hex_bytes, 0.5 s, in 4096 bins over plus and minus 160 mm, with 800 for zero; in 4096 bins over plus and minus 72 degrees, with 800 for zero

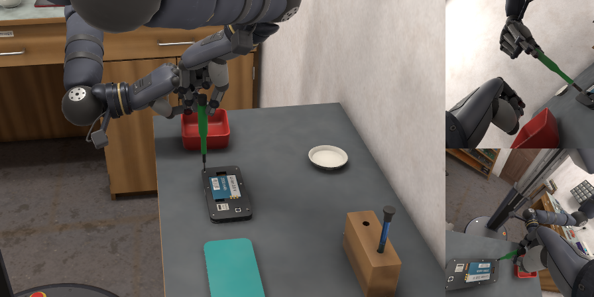R -32 468 825, 0 100 6, -95 -2 31, 1, tips 18 37 124, 17 62 125, 7 45 63, -10 43 56, -22 42 51. L -36 528 937, 85 49 20, -51 86 5, 0, tips 21 -44 81, 17 -48 124, 6 -44 74, -10 -40 66, -23 -38 60. Base. Camera 1489, 0 56 83, 100 1 0

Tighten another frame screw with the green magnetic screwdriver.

81C7F57FD8397EABA3FFF800800800800800800800800800800800800800800800800800800800800800FFF800800800800800800800800800800800800800800800800800800
